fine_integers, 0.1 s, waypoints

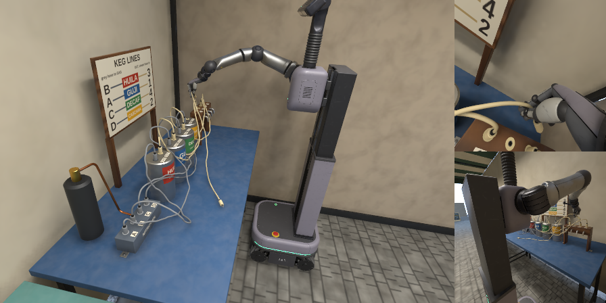R 681 -67 293, 4 17 -98, 97 -24 0, 0, tips 13 39 105, 22 40 105, 5 36 105, -8 36 47. Base. Camera 232 1335 726, 13 -87 -48, -98 -18 5
68084,-6735,29252,-23878,-18595,-2060,0,1341,3853,10468,2228,3992,10484,462,3621,10456,-829,3576,4705,0,0,0

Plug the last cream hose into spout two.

67799,-7398,35452,-23835,-18685,-2052,30,1520,5937,9533,1663,3063,10111,384,2811,9940,-824,3501,4770,-5,-66,-1
